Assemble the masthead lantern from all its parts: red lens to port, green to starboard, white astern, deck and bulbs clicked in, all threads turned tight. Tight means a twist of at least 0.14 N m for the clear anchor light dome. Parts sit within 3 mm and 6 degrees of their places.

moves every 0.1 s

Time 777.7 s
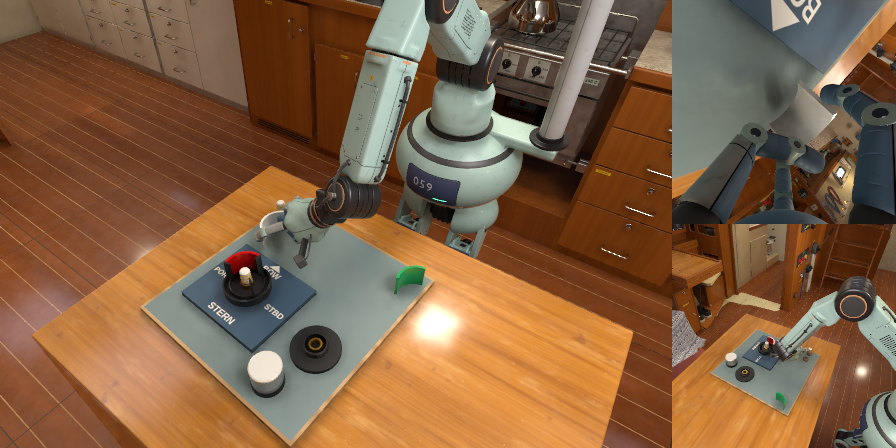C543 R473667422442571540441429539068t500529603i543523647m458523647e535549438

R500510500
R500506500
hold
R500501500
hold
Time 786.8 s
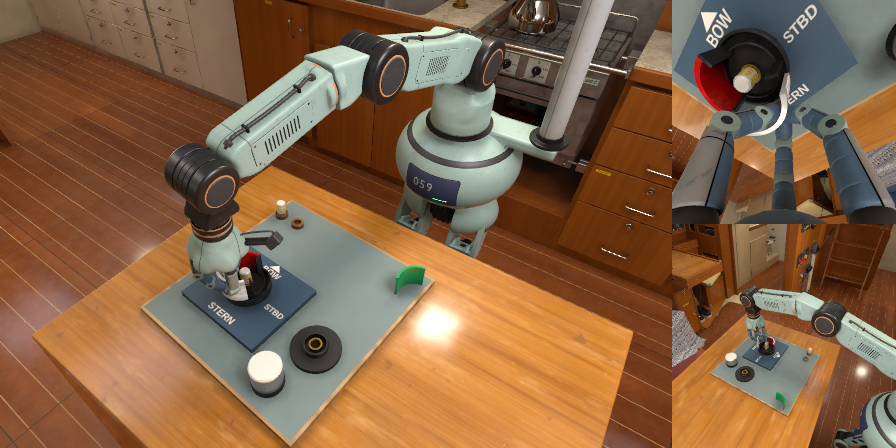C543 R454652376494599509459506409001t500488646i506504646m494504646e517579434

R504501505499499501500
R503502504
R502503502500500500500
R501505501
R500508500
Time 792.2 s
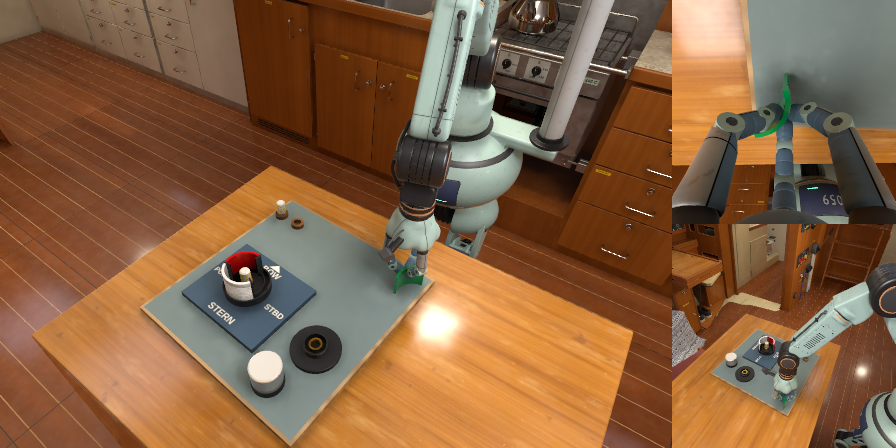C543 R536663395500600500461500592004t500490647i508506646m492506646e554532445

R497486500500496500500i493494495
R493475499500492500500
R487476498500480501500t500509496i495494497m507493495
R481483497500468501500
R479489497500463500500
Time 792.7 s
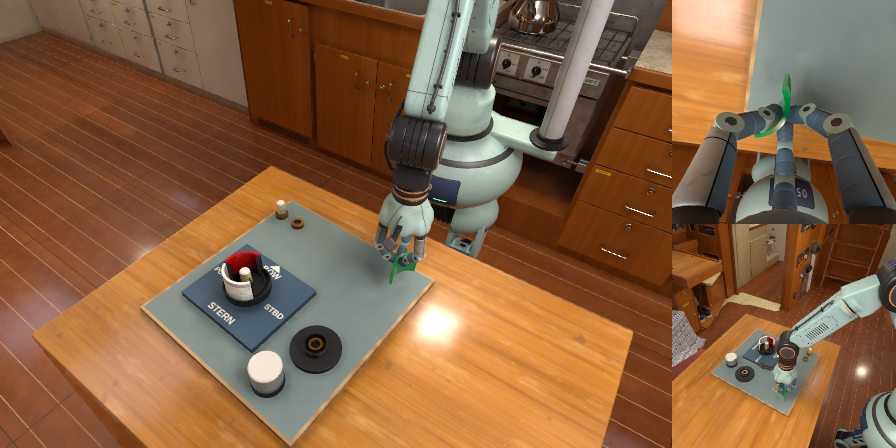C543 R531654394499600500436500577003t500490647i507506645m493506646e554529450

R479493497501461500500
R480494497501461501500
R481494498500461501500t500509495i495493496m506492495
R481494498500461501500
R481494497501461501500
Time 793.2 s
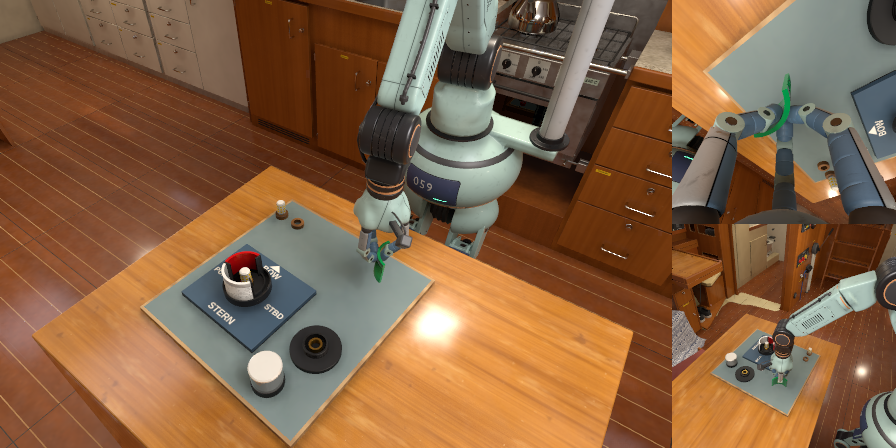C543 R520650393498600500401498515003t500490647i507505645m493505646e550530451

R481493497501461500500
R480494497501461500500
R481494497501461501500i496493497
R481494497501460501500
R481494498501461501500
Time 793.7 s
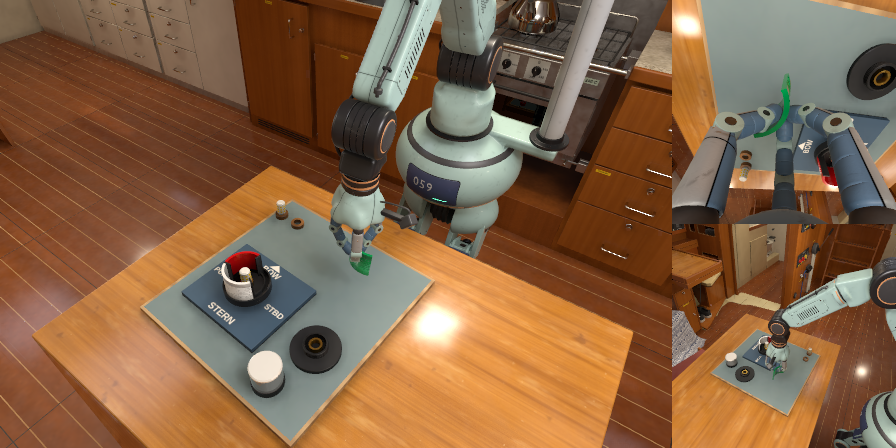C543 R510646391497600500417498445003t500490647i508505645m493505646e547531450

R480494498501461501500t500510495m505492496
R480494497501461500500
R481494497502461500500
R481494498502461501500
R481494497501461501500
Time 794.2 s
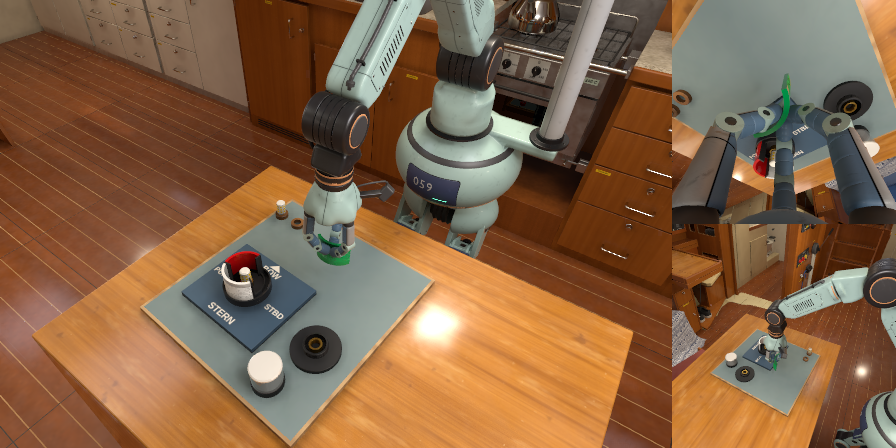C543 R499643390496600500475500403003t500490647i507505645m492505646e543534450

R481494497501461501500i497493497m505492496
R480494497502461501500
R481494497502460501500
R481494497502461500500
R480495498502461500500
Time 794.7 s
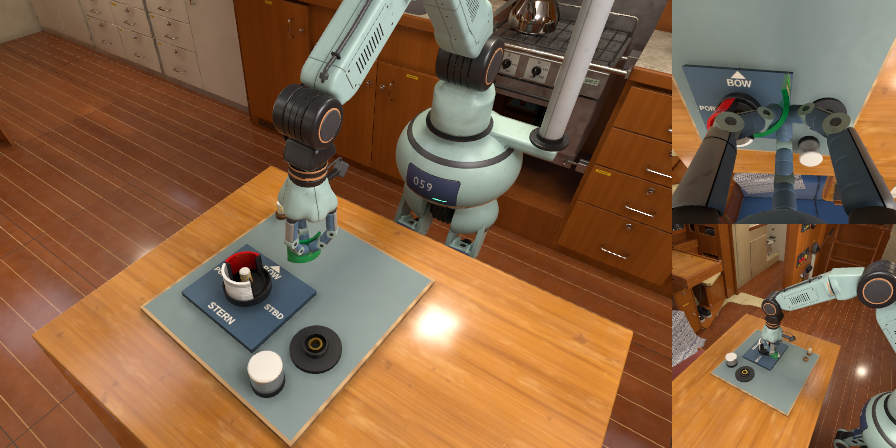C543 R488640388495600500546502411003t500490647i508505645m492505646e538537449

R480496498502461501500
R480497497502461501500
R480498497502461501500t500511494i498493497m504492496
R479501497502461501500
R479506497502463500500
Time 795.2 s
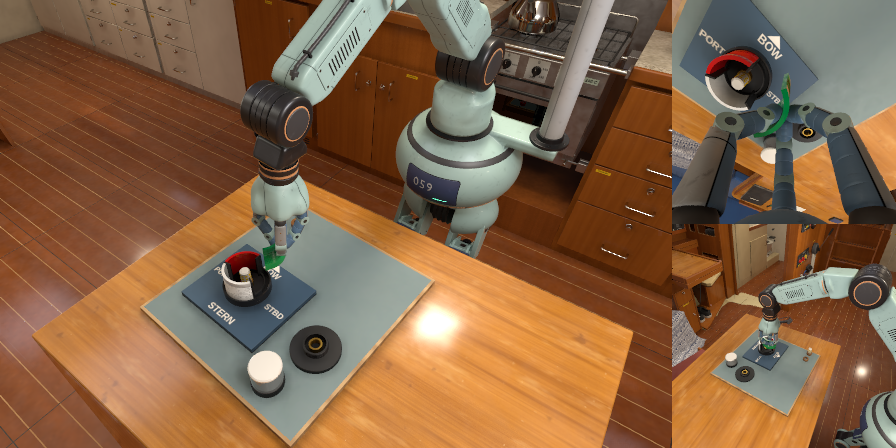C543 R477638387494600500593506465003t500490647i508505645m492505646e533541447

R484518498502472500500
R490529499501482501500
R496529499500492501500
R500521500
R501511501500500500500
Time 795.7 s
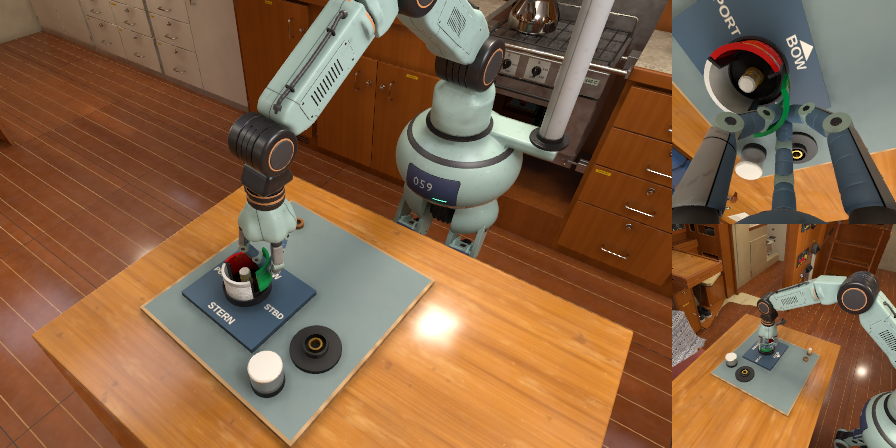C543 R472650386494600501600506494003t500490647i508505645m492505646e528549444

hold
R500500500
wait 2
R498502500500502501500
R495504500500503501500
R495504499500502501500
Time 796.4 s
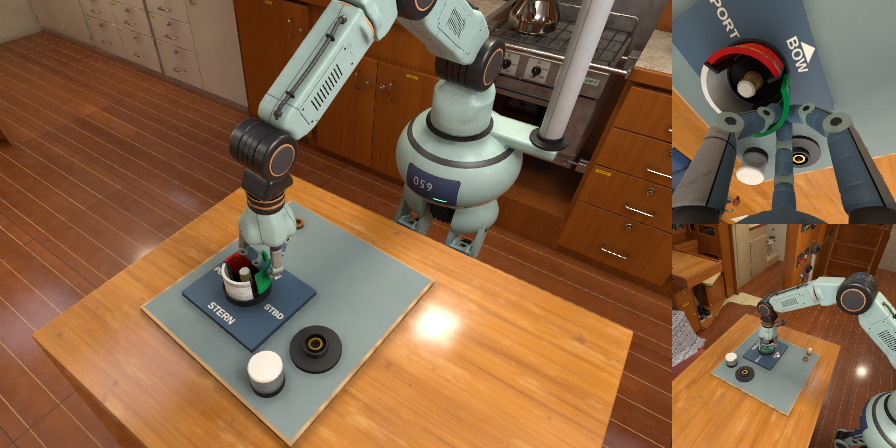C543 R472652386493600501599507492003t500490647i508505645m492505646e527550443

R496503500
R498504500
R499505500
R500507500
R500507500
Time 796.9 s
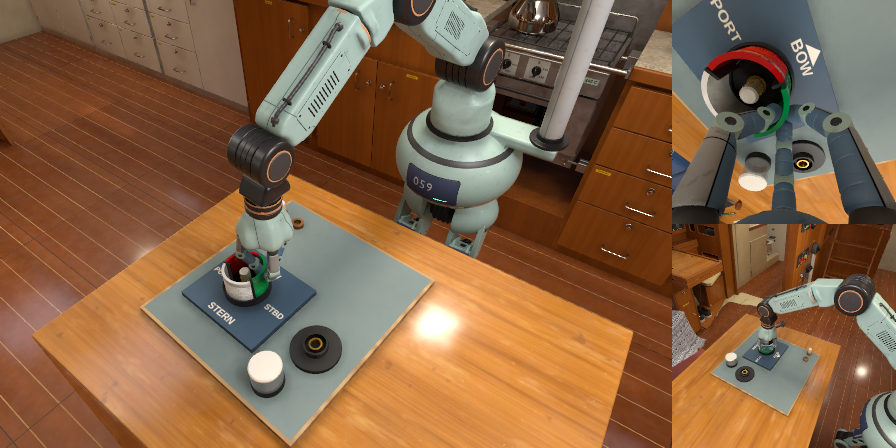C543 R470655386492600501599508491003t500490647i508505645m492505646e526551442

R500505500
hold
hold
R500500500t500506497i499497499m502496498
Rt500500501i500500501m501500500
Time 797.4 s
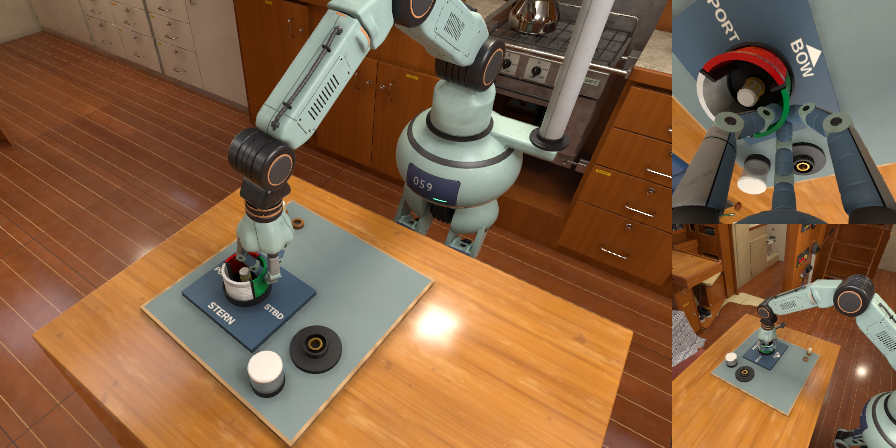C543 R470656386492600501599508491003t500490647i508505645m492505646e526552442

Rt500498500i502501500m498501500
R500497500t500496500i504502500m496502500
R501485499t500489499i510505500m490505500
R504474494t500476499i521511501m480511501
R514477481500499499500t500474499i524513501m476513501
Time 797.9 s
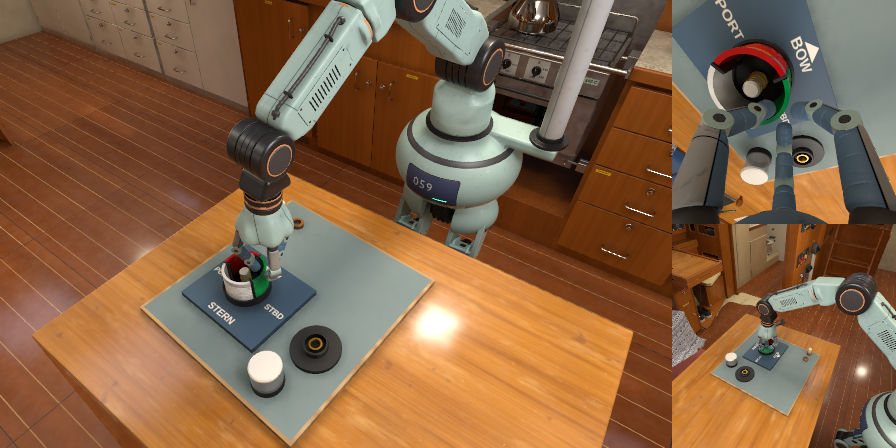C543 R471652386492600501599508491018t500481647i514508646m486508646e528549443

R525489468500497498500t500482500
R530503461500496497500m489506500
R529514461500497497500
R528523464500497497500
R526529467500496497500
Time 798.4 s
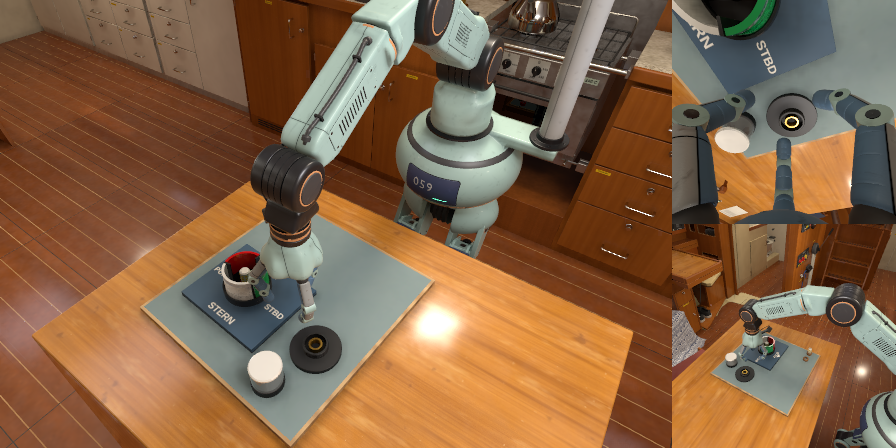C543 R484651368496600501600504496065t500459647i535520646m465520647e532557433

R522528472499497497500
R518523477499498498500
R510513487
R503505496
hold
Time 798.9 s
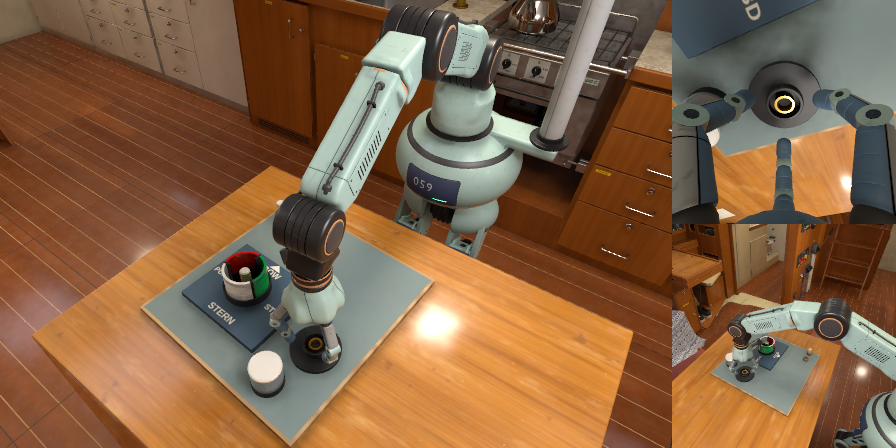C543 R493662357500600500600500500066t500459647i535520646m464520647e534567426

hold
hold
R500506501t500505500i496498500m505498500
R500512501
R500514501t500506500i496498500m505497500
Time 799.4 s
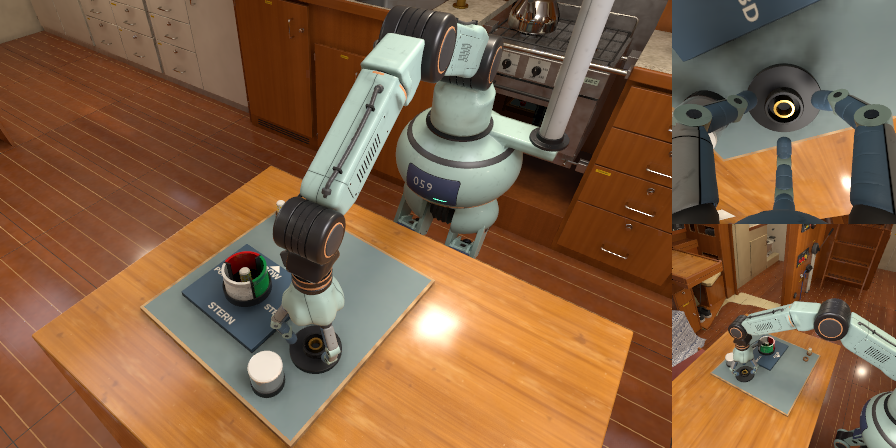C543 R493665357500600500600500500060t500462647i533519647m467519647e533568426

R500511500t500506500i496498500m505497500
R500506500t500506500i496498500m505497500
R500502500t500506500i496498500m505497500
Rt500506500i496498500m505497500
Rt500506500i496498500m505497500
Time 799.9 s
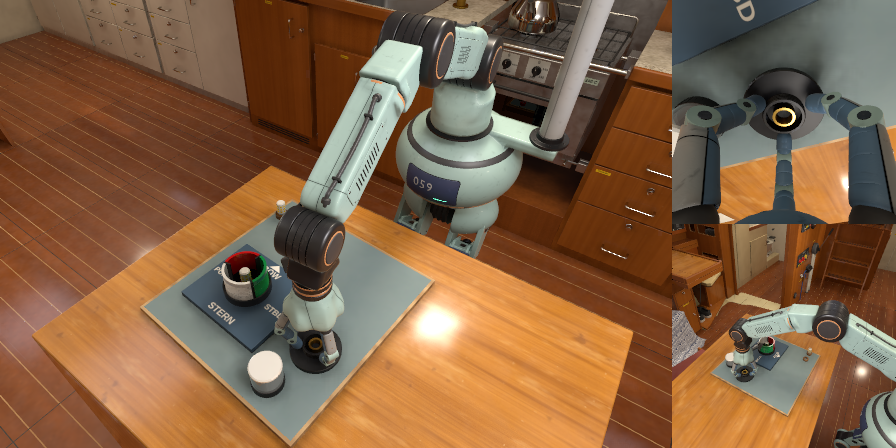C543 R493668357500600500600500500045t500471647i528516646m474515647e533570425

Rt500501500i496497500m505497500
Ri496497500m500499499
Rt500507498i495497498m507496497
Rt500518493i483490492m519489491
Rt500523490i477487488m526485487
Rt500521491
R500498500i477487488
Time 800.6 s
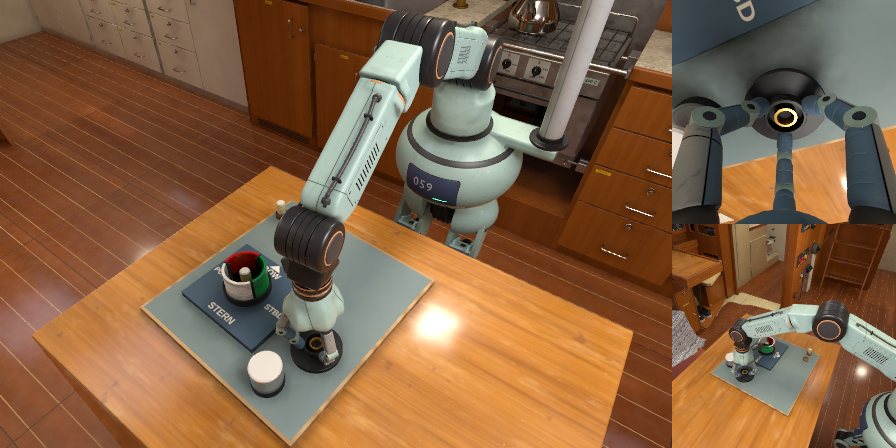C543 R493668357500600500600500500038t500475646i525514646m477515646e533570425

R498486502
R494473505500499500500m524484487
R485465513
R476464522500499500500
R469466527500498500500t500522490i474485486m527483484
